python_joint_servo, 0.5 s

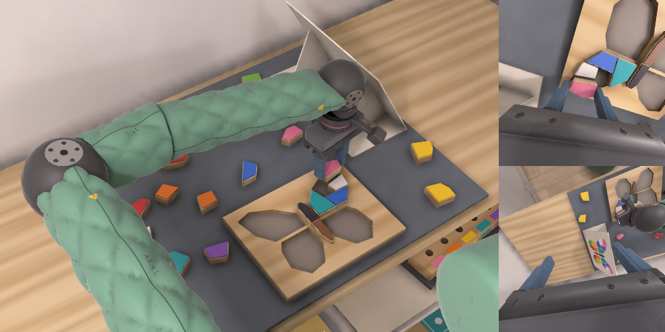R joints -19 131 33 106 129 -86 33, 666 -391 430, 0 0 -100, 0 100 0, 110. L joints 95 13 -99 101 -88 81 -78, 668 -170 62, 0 0 -100, -24 97 0, 47. Torso joints 560. Camera -71 392 1092, 59 -31 -75, -46 -89 0
right.servo_j([-0.326, 2.292, 0.569, 1.844, 2.252, -1.506, 0.577])
right.gripper.move(0.110)
left.servo_j([1.652, 0.222, -1.722, 1.767, -1.528, 1.422, -1.365])
left.gripper.move(0.047)
torso.move(0.560)

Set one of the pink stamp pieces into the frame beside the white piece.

left.servo_j([1.641, 0.220, -1.731, 1.771, -1.541, 1.413, -1.358])
left.gripper.move(0.043)
